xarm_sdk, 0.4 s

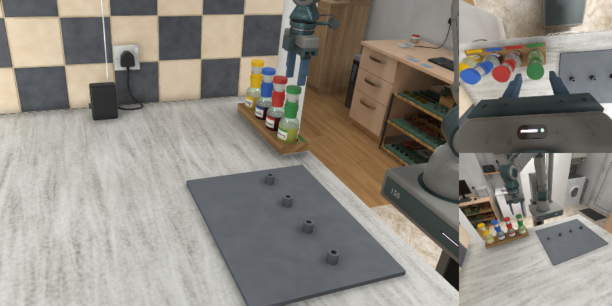R 383 -315 226, 0 -1 -100, -1 100 -1, 57. Camera 961 712 603, -32 -82 -47, -94 33 6
arm.set_servo_cartesian([382.9, -315.2, 225.6, -179.4, 0.2, -179.2])
arm.set_gripper_position(443)

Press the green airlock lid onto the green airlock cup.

arm.set_servo_cartesian([361.6, -315.2, 270.1, -179.5, 0.2, -179.3])
